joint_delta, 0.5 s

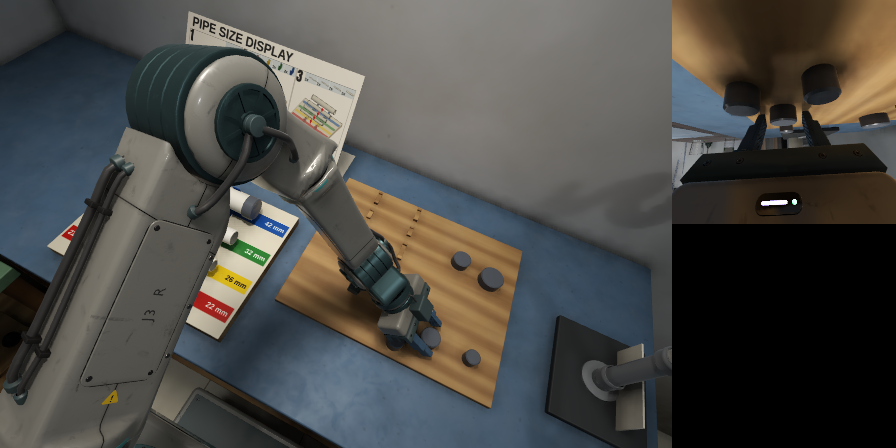R joints -6 52 -27 115 -75 25 -29, 488 -288 833, 0 -72 -70, 100 1 0, 51. Torso joints 535. Base. Camera 209 -158 1493, 53 17 -83, 43 -90 9

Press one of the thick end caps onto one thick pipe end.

R498509498498494495511460 B500500500
